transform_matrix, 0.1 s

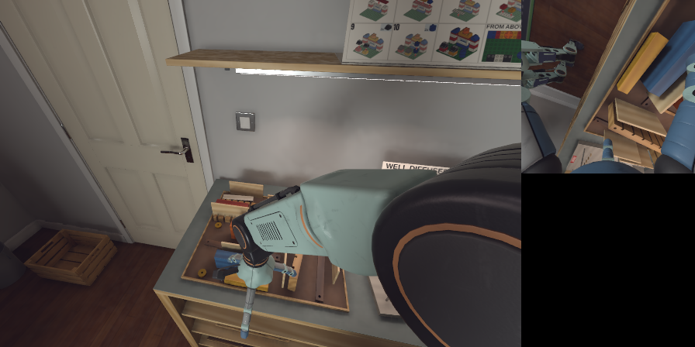R 314 301 984, 0 0 -100, 100 0 0, 142, tips 0 -112 126, 93 53 131, -93 53 131. Base. Camera 56 231 1573, 78 18 -60, 22 -97 0
matrix: 0.003 1.000 0.002 0.314 1.000 -0.003 0.004 0.301 0.004 0.002 -1.000 0.984; gripper: 0.142; thumb: 0.000 -0.112 0.126; index: 0.093 0.053 0.131; middle: -0.093 0.053 0.131
base: 0.000 0.000 0.000

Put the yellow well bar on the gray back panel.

matrix: 0.003 1.000 0.003 0.313 1.000 -0.003 0.005 0.299 0.005 0.003 -1.000 0.985
base: 0.015 0.021 0.013
